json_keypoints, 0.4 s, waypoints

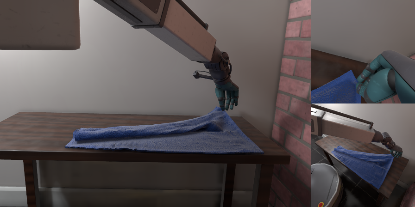R 840 136 65, 8 -7 -99, 96 28 6, 0, tips 17 44 120, 21 57 121, 4 52 121, -13 61 120, -27 75 108. Camera -34 -446 310, 64 74 -23, 76 -65 3
{"arm": {"points": [829.9, 144.0, 184.2, 830.2, 132.9, 64.3, 849.4, 138.5, 65.5], "thumb": [16.8, 43.7, 120.2], "index": [21.4, 56.5, 121.1], "middle": [3.9, 52.2, 121.0], "ring": [-12.6, 60.8, 119.6], "little": [-27.3, 75.3, 107.5]}}

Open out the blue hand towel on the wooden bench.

{"arm": {"points": [858.2, 155.3, 146.1, 857.0, 142.7, 26.4, 876.8, 144.5, 27.6], "thumb": [19.2, 49.3, 118.1], "index": [20.8, 48.6, 117.9], "middle": [3.9, 52.1, 120.9], "ring": [-12.6, 61.3, 119.8], "little": [-27.3, 74.5, 107.7]}}
